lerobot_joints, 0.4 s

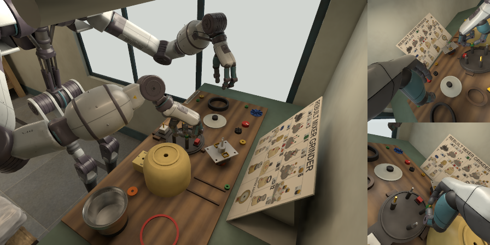R joints 72 30 -63 102 37 -73 42, 735 3 89, -1 0 -100, 94 35 0, 3, tips 24 41 133, 27 73 135, 9 56 79. L joints 54 38 -15 101 54 -87 -6, 748 305 193, -1 1 -100, -87 50 1, 41, tips 21 -27 153, 34 -88 154, 10 -89 154. Torso joints 517. Base. Camera 1026 -508 629, -40 67 -62, 87 50 -2
{"right_j1.pos": 71.6, "right_j2.pos": 30.4, "right_j3.pos": -63.4, "right_j4.pos": 102.1, "right_j5.pos": 37.1, "right_j6.pos": -73.5, "right_j7.pos": 41.8, "right_grip.pos": 2, "right_thumb_x.pos": 24.4, "right_thumb_y.pos": 40.9, "right_thumb_z.pos": 132.9, "right_index_x.pos": 26.8, "right_index_y.pos": 72.9, "right_index_z.pos": 135.3, "right_middle_x.pos": 8.6, "right_middle_y.pos": 55.5, "right_middle_z.pos": 78.9, "left_j1.pos": 54.0, "left_j2.pos": 38.1, "left_j3.pos": -15.2, "left_j4.pos": 100.8, "left_j5.pos": 53.8, "left_j6.pos": -87.4, "left_j7.pos": -6.2, "left_grip.pos": 34, "left_thumb_x.pos": 21.3, "left_thumb_y.pos": -27.2, "left_thumb_z.pos": 153.2, "left_index_x.pos": 33.9, "left_index_y.pos": -87.9, "left_index_z.pos": 154.4, "left_middle_x.pos": 9.6, "left_middle_y.pos": -88.9, "left_middle_z.pos": 154.2, "t1.pos": 517.5, "forward.pos": 0.0, "left.pos": 0.0, "turn_left.pos": 0.0}

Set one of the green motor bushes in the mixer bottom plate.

{"right_j1.pos": 70.8, "right_j2.pos": 30.4, "right_j3.pos": -63.6, "right_j4.pos": 101.6, "right_j5.pos": 36.3, "right_j6.pos": -72.5, "right_j7.pos": 41.7, "right_grip.pos": 0, "right_thumb_x.pos": 24.6, "right_thumb_y.pos": 46.6, "right_thumb_z.pos": 130.6, "right_index_x.pos": 27.9, "right_index_y.pos": 67.0, "right_index_z.pos": 132.7, "right_middle_x.pos": 8.6, "right_middle_y.pos": 55.1, "right_middle_z.pos": 79.1, "left_j1.pos": 54.0, "left_j2.pos": 38.1, "left_j3.pos": -15.2, "left_j4.pos": 100.9, "left_j5.pos": 53.8, "left_j6.pos": -87.4, "left_j7.pos": -6.2, "left_grip.pos": 35, "left_thumb_x.pos": 21.2, "left_thumb_y.pos": -27.3, "left_thumb_z.pos": 153.2, "left_index_x.pos": 33.9, "left_index_y.pos": -87.9, "left_index_z.pos": 154.4, "left_middle_x.pos": 9.5, "left_middle_y.pos": -89.6, "left_middle_z.pos": 154.2, "t1.pos": 517.5, "forward.pos": 0.0, "left.pos": 0.0, "turn_left.pos": 0.0}
